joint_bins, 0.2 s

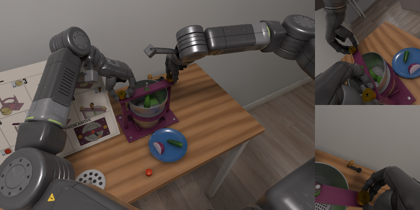R joints 97 15 -88 94 57 -98 96, 530 -23 186, 0 0 -100, 93 -36 -1, 11, tips 8 35 122, 23 67 125, 6 56 122, -10 41 57, -22 41 52. L joints 83 37 -64 73 107 -87 -57, 533 161 187, 0 1 -100, 5 100 1, 20, tips 19 -28 124, 24 -61 124, 7 -63 125, -10 -42 57, -22 -41 51. Torso joints 268. Base. Camera 74 301 666, 57 -34 -75, -48 -87 2

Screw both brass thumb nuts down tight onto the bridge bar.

127 141 129 140 126 151 97 34 126 125 129 128 130 128 128 129 128 128 128 128 128 128 128 125 140 128 150 117 149 169 57 129 133 129 128 126 128 128 125 129 128 129 127 128 128 128 128 128 128 128
